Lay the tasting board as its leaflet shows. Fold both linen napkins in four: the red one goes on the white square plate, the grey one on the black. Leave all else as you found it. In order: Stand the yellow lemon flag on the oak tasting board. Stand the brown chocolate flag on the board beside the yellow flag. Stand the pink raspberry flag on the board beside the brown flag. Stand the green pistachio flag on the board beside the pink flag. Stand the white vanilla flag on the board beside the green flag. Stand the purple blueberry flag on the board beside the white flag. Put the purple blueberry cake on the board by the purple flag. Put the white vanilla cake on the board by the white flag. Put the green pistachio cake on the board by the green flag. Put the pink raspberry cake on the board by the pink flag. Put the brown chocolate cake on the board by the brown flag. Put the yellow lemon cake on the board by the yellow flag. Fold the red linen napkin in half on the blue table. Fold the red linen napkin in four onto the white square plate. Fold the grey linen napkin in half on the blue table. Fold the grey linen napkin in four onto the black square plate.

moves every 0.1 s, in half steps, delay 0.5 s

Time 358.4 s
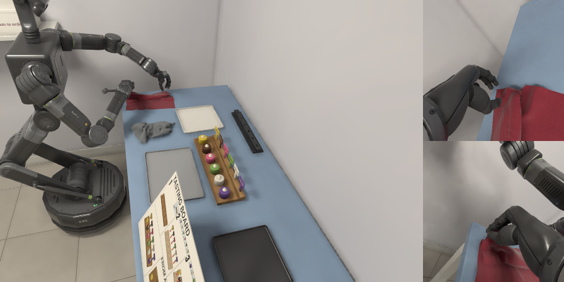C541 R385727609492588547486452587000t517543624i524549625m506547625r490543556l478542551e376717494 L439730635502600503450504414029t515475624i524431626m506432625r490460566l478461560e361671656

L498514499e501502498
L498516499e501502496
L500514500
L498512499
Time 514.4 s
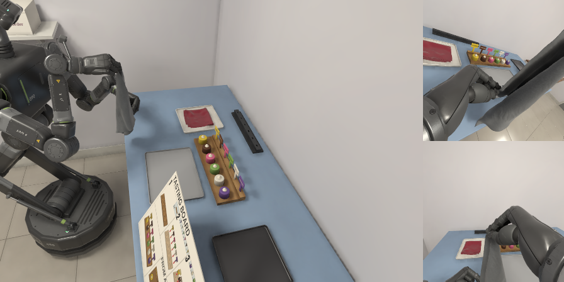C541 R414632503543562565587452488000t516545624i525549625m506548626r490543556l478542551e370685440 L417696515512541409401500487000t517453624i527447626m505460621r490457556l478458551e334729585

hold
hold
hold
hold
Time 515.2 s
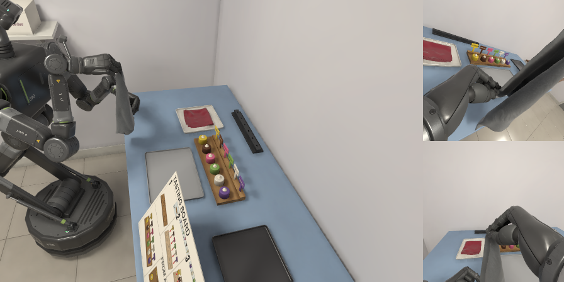C541 R414632503543562565587452488000t516545624i525549625m506548626r490543556l478542551e370685440 L417696515512541409401500487000t517453624i527447626m505460621r490457556l478458551e334729585

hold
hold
R495494505502500499500e501496496 L499490512503502497500
R492490508503502497500e502490492 L498482526504504493500
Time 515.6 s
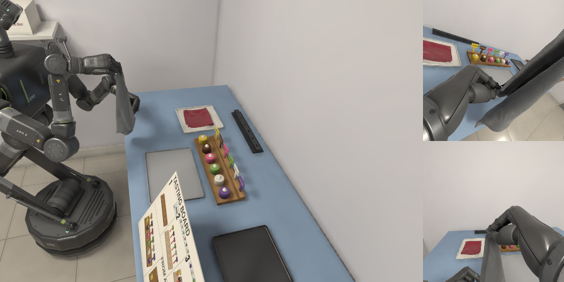C541 R414632503543562565587452488000t516545624i525549625m506548626r490543556l478542551e370685440 L417696515512541409401500487000t517453624i527447626m505460621r490457556l478458551e334729585

R491486512503502495500e502488490 L500476535506506491500
R489486514503502495500e502488490 L501476537506506491500
R489488514505502495500e504488493 L503476538506506491500
R489488514505502495500e504488493 L503474540506506491500
R489486514505502495500e503488495 L507472541509506490500
R486486515506502493500e503488497 L510468544509508488500
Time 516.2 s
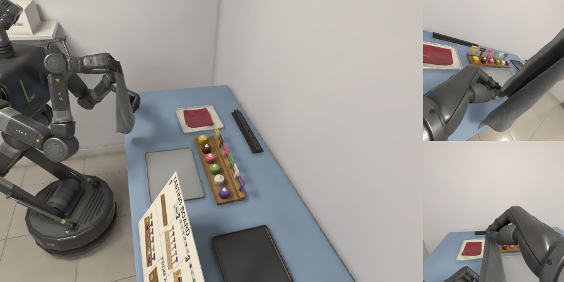C541 R413631504545561566586451487000t516545624i525549625m506548626r490543556l478542551e370684439 L417694519512542410401503489000t517453624i527447626m505460621r490457556l478458551e335728588

R486488517508502494500e503492497 L515470543509508488500
R488490518508502494500e503492497 L517470539509508488500
R488488518506502493500e504490501 L524466539510508486500
R485492519506502493500e504492501 L526468537510508486500
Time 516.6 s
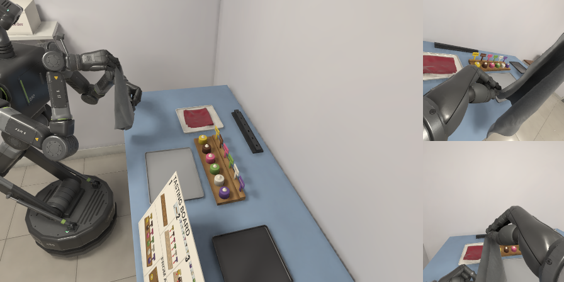C541 R411629508548557567584448484000t516545624i525548625m506548626r490543556l478542551e371682437 L417690527511546412401510493000t517453624i527447626m505460621r490457556l478458551e338725596

R485494521508502492500e502492500 L531466532510510486500
R485494519508502492500e502494500 L534466529510510486500
R485494519508502492500e503494505 L538466521512510484500
R483496521508502492500e503496507 L539468517512508484500
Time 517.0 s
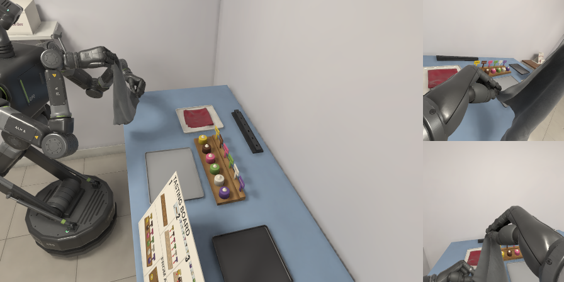C541 R409626512551552569581445481000t516545624i525548625m506548626r490543556l478542551e371679437 L421684536510551414402519500000t517453624i527447626m505460621r490457556l478458551e342719604

R483500521508502492500e503496507 L540468512512508484500
R483502521508502492500e503498507 L540468505510510484500
R483506521508504492500e502500509 L541470501512510484500
R483506521508504492500e502498509 L537470499512510482500
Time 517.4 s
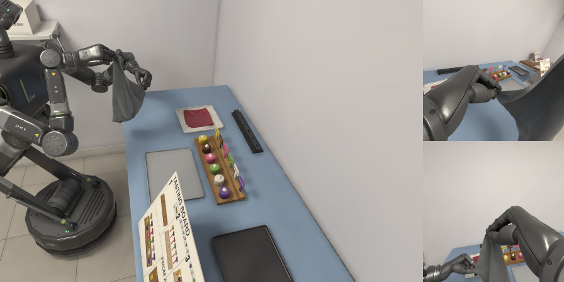C541 R407625516555546570578442477000t516545624i525548625m506548626r490543556l478542551e372678437 L428677543509556417404528508000t517452624i527447626m505460621r490457556l478458551e348713610

R482508523506502491500e501494502 L534472496512510482500
R482510523506502491500e502492500 L532474495510510484500
R483512521509502490500e500502508 L528474496512510484500
R483516521509502490500e498518518 L525476500512510482500
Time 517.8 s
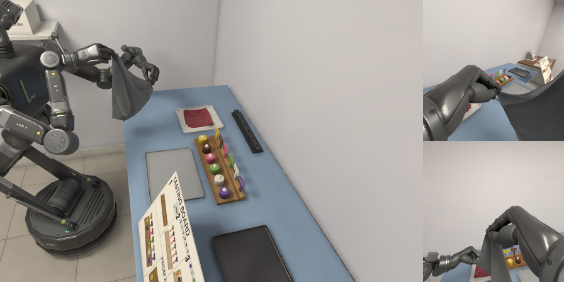C541 R404625521558538572574439472000t516545624i525548625m506548626r490543556l478542551e373677438 L437672545510561421409538517000t517452624i527447626m505460621r490457556l478458551e356706610

R482520523508502492500e496526524 L519478507512510482500
R482522523508502492500e494528525 L516480512512508484500
R482524523508504492500e494530523 L510482519512508484500
R482526523508504492500 L509484525510510484500
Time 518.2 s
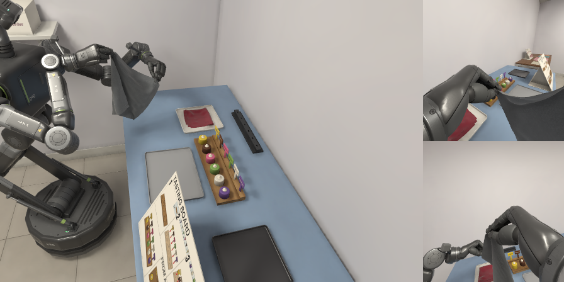C541 R401627526562531572570436467000t516545624i525548625m506548626r490543556l478542551e373676439 L445667545512566426416546527000t517452624i527447626m505460621r490457556l478458551e364700608

R484528523508502492500 L506484528510510484500
R485530521508502492500 L506486528512510484500
R485532519508502492500 L504490526512510484500
R485534519508502492500e488528516 L503492523512510484500
